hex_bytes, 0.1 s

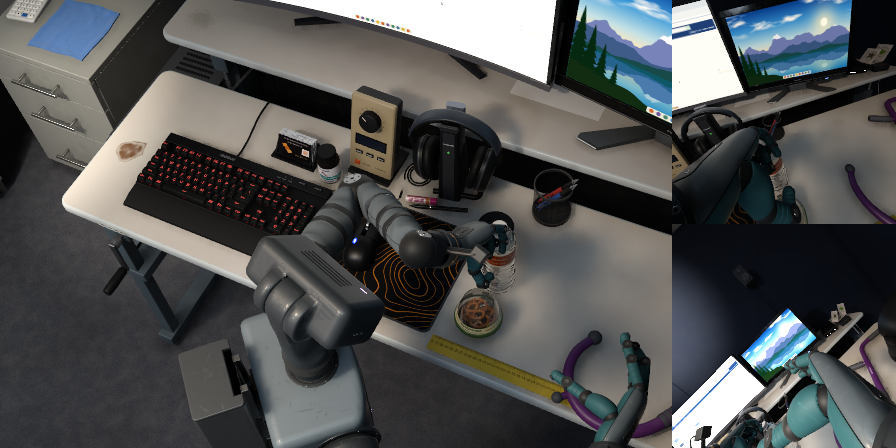R 219 1306 622, -40 8 91, 91 -8 40, 96, tips 15 -12 123, 21 106 124, 4 106 125, -13 107 122, -28 104 102. L 108 1464 890, 41 90 -15, -45 5 -89, 27, tips 16 -17 107, 16 -76 108, 6 -43 74, -10 -40 66, -21 -39 60. Camera 1684, -10 82 56, 99 13 0

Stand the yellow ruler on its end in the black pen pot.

8008008008008008000008008008008008008008008008008008008008008008008048AD8EE7E37A6802B62800800800800800800800800800800800800800800800
